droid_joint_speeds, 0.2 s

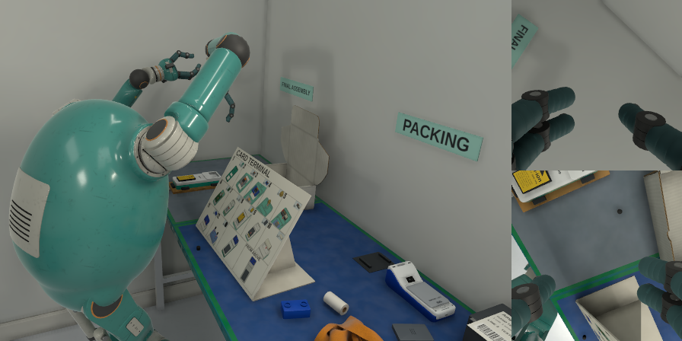R joints 146 29 -108 70 137 -83 103, 480 52 322, 1 -1 -100, 72 -70 2, 62, tips 0 -40 145, 12 39 146, -12 39 146. L joints 48 54 9 129 -154 54 72, 568 279 491, 95 -19 23, -7 61 79, 33, tips 0 26 146, 12 -24 147, -12 -25 147. Torso joints 450. Base. Camera -515 -978 659, 72 60 -35, 65 -76 4

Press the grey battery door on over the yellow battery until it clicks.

[0.00, 0.01, 0.00, 0.01, 0.00, 0.00, 0.00, 0.50, 0.000, 0.000, 0.000, 0.000, 0.000, 0.000, 0.000, 0.000, 0.000, 0.01, 0.00, -0.01, 0.00, -0.01, 0.01, 0.00, 0.74, 0.000, 0.000, 0.000, 0.000, 0.000, 0.000, 0.000, 0.000, 0.000, 0.000, 0.032, -0.079, -0.60]
